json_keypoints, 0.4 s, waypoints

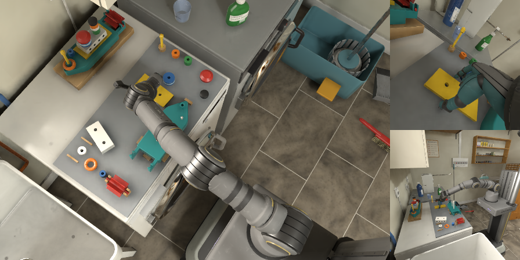R 637 -187 21, 21 -2 -98, -7 -100 0, 44, tips 13 1 104, 13 79 106, 5 37 62. Base. Camera 244 220 1264, 14 -28 -95, -82 -57 5
{"arm": {"points": [611.6, -185.3, 138.8, 638.8, -155.2, 21.4, 634.2, -219.5, 21.5], "thumb": [12.7, 0.6, 104.1], "index": [12.5, 78.6, 105.6], "middle": [5.3, 36.7, 62.3]}, "base": [0.0, 0.0, 0.000]}

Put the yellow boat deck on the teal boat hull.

{"arm": {"points": [611.5, -184.7, 136.0, 638.8, -154.7, 18.5, 634.2, -218.8, 18.7], "thumb": [12.7, 0.7, 105.0], "index": [12.6, 78.7, 105.6], "middle": [5.3, 36.9, 62.1]}}
